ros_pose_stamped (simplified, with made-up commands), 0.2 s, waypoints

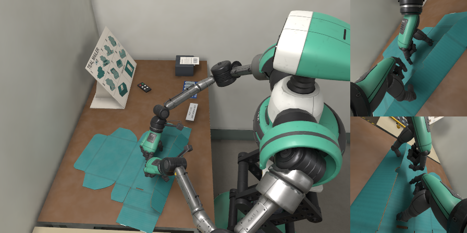R 501 -18 14, 0 1 -100, 28 96 1, 68, tips 16 -11 122, 15 100 125, 6 44 75, -10 40 66, -21 39 60. L 458 79 39, 3 -2 -100, -88 47 -3, 25, tips 16 -19 106, 16 -75 108, 6 -44 75, -10 -40 66, -21 -39 60. Base. Camera 238 693 1028, 16 -69 -71, -98 -20 -2
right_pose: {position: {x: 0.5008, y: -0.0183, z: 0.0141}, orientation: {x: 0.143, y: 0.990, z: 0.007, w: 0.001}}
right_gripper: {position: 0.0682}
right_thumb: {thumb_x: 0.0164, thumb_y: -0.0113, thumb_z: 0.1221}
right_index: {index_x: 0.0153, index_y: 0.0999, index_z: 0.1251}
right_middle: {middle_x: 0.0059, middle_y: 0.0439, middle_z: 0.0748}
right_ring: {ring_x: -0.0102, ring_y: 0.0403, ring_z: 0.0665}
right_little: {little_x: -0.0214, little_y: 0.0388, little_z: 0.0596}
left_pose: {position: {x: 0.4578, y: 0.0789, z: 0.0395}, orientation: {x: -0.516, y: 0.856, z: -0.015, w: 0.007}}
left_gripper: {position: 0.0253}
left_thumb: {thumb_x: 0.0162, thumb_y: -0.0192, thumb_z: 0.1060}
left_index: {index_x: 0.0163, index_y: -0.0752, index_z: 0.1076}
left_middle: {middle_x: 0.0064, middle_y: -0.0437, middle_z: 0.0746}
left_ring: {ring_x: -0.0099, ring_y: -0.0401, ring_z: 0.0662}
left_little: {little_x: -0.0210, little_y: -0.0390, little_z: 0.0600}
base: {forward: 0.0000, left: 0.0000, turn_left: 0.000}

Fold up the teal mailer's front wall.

right_pose: {position: {x: 0.4987, y: -0.0199, z: 0.0044}, orientation: {x: 0.144, y: 0.990, z: 0.003, w: -0.003}}
right_gripper: {position: 0.0532}
right_thumb: {thumb_x: 0.0190, thumb_y: -0.0083, thumb_z: 0.1225}
right_index: {index_x: 0.0163, index_y: 0.0914, index_z: 0.1270}
right_middle: {middle_x: 0.0059, middle_y: 0.0439, middle_z: 0.0747}
right_ring: {ring_x: -0.0102, ring_y: 0.0404, ring_z: 0.0659}
right_little: {little_x: -0.0216, little_y: 0.0385, little_z: 0.0600}
left_pose: {position: {x: 0.4230, y: 0.1178, z: 0.0458}, orientation: {x: -0.457, y: 0.888, z: -0.035, w: 0.016}}
left_gripper: {position: 0.0244}
left_thumb: {thumb_x: 0.0135, thumb_y: -0.0202, thumb_z: 0.1057}
left_index: {index_x: 0.0161, index_y: -0.0747, index_z: 0.1077}
left_middle: {middle_x: 0.0065, middle_y: -0.0437, middle_z: 0.0747}
left_ring: {ring_x: -0.0099, ring_y: -0.0402, ring_z: 0.0654}
left_little: {little_x: -0.0207, little_y: -0.0390, little_z: 0.0600}
base: {forward: 0.0000, left: 0.0001, turn_left: 0.000}
